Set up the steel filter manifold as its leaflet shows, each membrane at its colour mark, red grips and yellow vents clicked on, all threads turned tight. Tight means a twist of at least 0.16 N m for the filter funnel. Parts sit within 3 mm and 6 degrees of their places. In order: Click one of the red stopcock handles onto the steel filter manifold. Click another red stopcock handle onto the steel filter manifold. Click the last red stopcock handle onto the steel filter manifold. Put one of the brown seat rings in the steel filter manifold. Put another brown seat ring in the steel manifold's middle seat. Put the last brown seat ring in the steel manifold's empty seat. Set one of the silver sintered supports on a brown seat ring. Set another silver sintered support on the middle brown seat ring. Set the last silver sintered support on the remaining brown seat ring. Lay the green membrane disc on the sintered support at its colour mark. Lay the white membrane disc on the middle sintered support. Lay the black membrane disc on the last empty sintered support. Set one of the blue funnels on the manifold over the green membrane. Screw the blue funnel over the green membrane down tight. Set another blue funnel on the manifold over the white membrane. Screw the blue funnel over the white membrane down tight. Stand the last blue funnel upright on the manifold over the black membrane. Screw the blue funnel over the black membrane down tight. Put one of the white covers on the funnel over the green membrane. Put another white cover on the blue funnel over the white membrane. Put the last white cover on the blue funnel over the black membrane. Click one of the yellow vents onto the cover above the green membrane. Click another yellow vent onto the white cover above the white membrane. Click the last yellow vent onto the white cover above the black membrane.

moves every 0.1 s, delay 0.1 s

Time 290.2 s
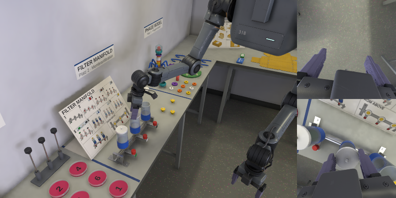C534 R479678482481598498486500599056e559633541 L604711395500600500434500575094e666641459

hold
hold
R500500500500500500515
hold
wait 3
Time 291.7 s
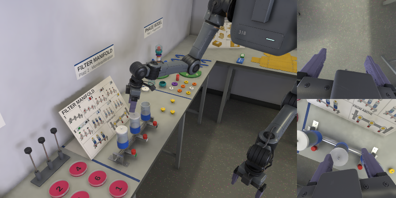C534 R476669491480598498488500599071e559633544 L604711394500600500434500575094e666641459

R495502552500503500500
R497507552500503500500
R498511552500503500500
R499515551501503500500
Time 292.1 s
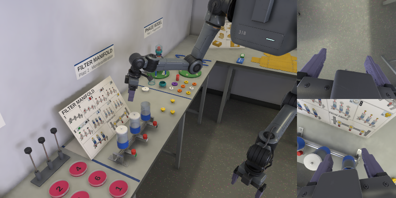C534 R474668514480598498492501600071e565636552 L604711395500600500434500575094e666641459

R500517550501504500500
R501518550500504500500
R502519549500503500500
R504520549501503500500
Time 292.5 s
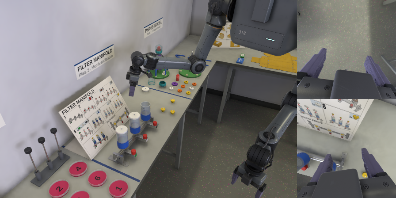C534 R473676536480598499498501600071e571639556 L604711395500600500434500575094e666641459

R504520549501504500500
R504521548500504500500
R505522547500504500500
R506522548500504500500
